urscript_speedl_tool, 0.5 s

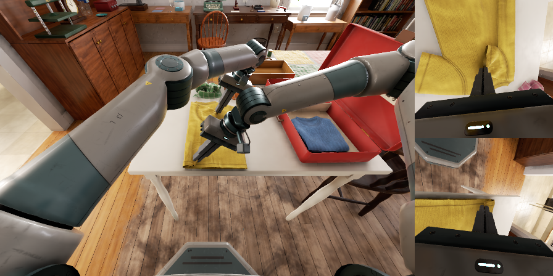R -34 445 307, -56 83 0, -83 -56 0, 2. L 52 444 571, -41 91 0, -91 -41 -1, 2. Base. Head 0 48. Camera 476, 0 75 67, 100 0 0

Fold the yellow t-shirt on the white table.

speedl(in_tool([0.001, 0.000, 0.001, 0.00, 0.00, 0.00]), a=5) # right
rq_move(254) # right
speedl(in_tool([-0.001, 0.001, 0.002, 0.00, 0.00, 0.00]), a=5) # left
rq_move(254) # left
set_base([0.000, 0.000, 0.000])
set_head([0.00, 0.00])
